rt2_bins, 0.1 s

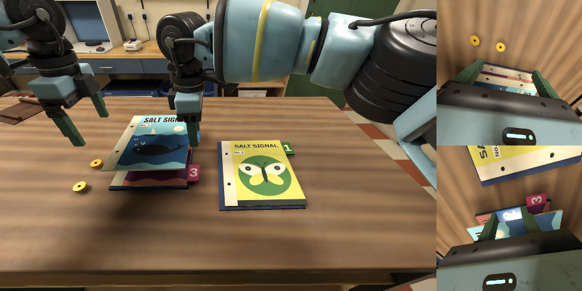R 591 -24 74, 0 0 -100, -99 16 0, 49. L 626 209 108, 0 0 -100, 99 -16 0, 104. Base. Head -11 41. Camera 237 -16 340, 74 -14 -66, -19 -98 0

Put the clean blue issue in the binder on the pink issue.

0 128 128 123 129 129 127 163 128 128 128 128 128 128 15 128 128 128 128 128
